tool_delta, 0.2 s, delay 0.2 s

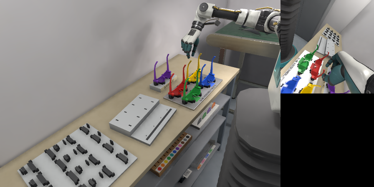R 243 475 1035, -3 100 -4, -72 -5 -70, 13, tips 15 27 124, 15 67 125, 7 44 74, -10 40 66, -21 39 59. Base. Camera 697, -5 56 82, 100 9 0

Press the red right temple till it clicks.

R481483493500500500521t501481500i500519500m500500500r500500500l500500500 B500500500
